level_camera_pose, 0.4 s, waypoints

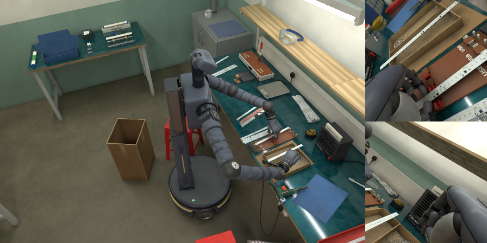R 526 1401 1080, 48 71 52, 47 -71 53, 0, tips 21 44 80, 17 48 124, 6 43 74, -10 41 66, -22 39 60. L 478 1520 1345, -1 100 1, -41 -1 91, 3, tips 18 -33 106, 18 -59 108, 6 -44 65, -10 -42 58, -21 -41 53. Base. Camera 2293, -7 70 71, 100 10 0
R631850520548571552547429553000t500500500i500500500m500500500r500500500l500500500 L619880586499600501459499591003t500500500i500500500m500500500r500500500l500500500 B500500500

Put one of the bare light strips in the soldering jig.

R632850520 L619880586499600501459499591007t500503501i500497500m500501503r500501502l500501502
